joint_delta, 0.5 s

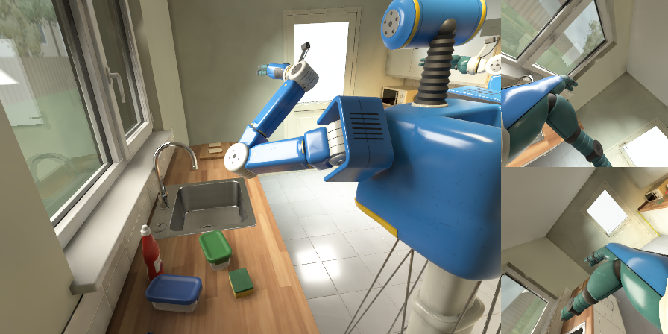R joints 6 54 63 122 94 -74 84, 408 -427 664, 55 84 1, 84 -55 0, 96, tips 15 -12 123, 21 106 124, 4 106 125. L joints 52 46 -6 139 18 -95 135, 544 166 681, 80 -60 4, -60 -80 2, 96, tips 15 36 106, 21 -130 107, 4 -130 108. Torso joints 840. Base. Camera -432 653 737, 87 -30 -39, -35 -94 -5

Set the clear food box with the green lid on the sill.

R500500500499500500500500 L316537585483526618459500t500500500i500500500m500500500 B500500500
